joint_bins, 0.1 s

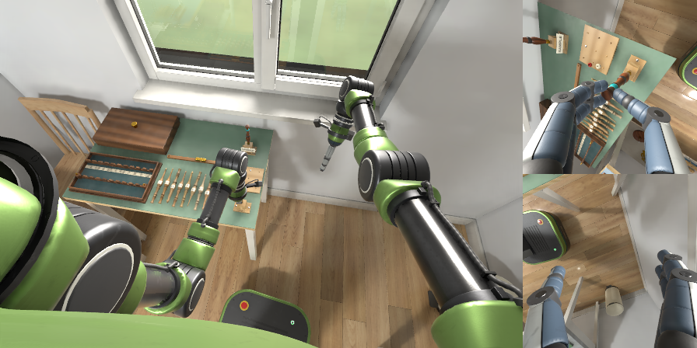R joints -13 55 26 14 -113 23, 680 -56 287, 9 1 -100, 99 -14 9, 126, tips 0 -75 146, 12 74 147, -12 74 147. L joints -1 -2 100 7 -111 25, 485 228 187, 40 16 -90, -83 -35 -43, 7, tips 0 12 145, 12 -11 146, -12 -12 146. Torso joints 825. Camera 99 21 1034, 48 15 -86, 29 -96 0

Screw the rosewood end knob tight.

128 128 128 128 128 128 255 128 128 128 128 128 128 128 128 128 131 129 127 115 130 81 0 128 128 128 128 128 128 128 128 128 128
